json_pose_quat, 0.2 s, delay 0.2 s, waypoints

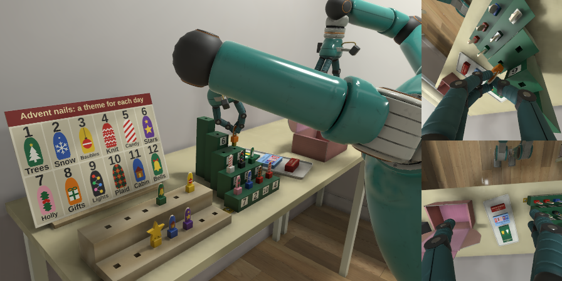R 393 -197 296, 0 0 -100, 0 100 0, 126, tips 0 -75 146, 12 74 147, -12 74 147. L 529 80 183, -9 -42 -90, 70 61 -36, 0, tips 0 7 145, 12 -6 147, -12 -5 145. Base. Camera -59 794 449, 66 -68 -32, -71 -70 4
{"right": {"position": [0.393, -0.197, 0.296], "rotation": [0.000, 0.000, 1.000, 0.000], "gripper": 0.126, "thumb": [0.000, -0.075, 0.146], "index": [0.012, 0.074, 0.147], "middle": [-0.012, 0.074, 0.147]}, "left": {"position": [0.529, 0.080, 0.183], "rotation": [0.043, 0.382, 0.897, -0.216], "gripper": 0.000, "thumb": [0.000, 0.007, 0.145], "index": [0.012, -0.006, 0.147], "middle": [-0.012, -0.005, 0.145]}, "base": [0.000, 0.000, 0.000]}

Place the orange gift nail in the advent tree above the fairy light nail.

{"left": {"position": [0.529, 0.079, 0.181], "rotation": [0.033, 0.373, 0.900, -0.223], "thumb": [0.000, 0.002, 0.143], "index": [0.012, 0.000, 0.145]}}
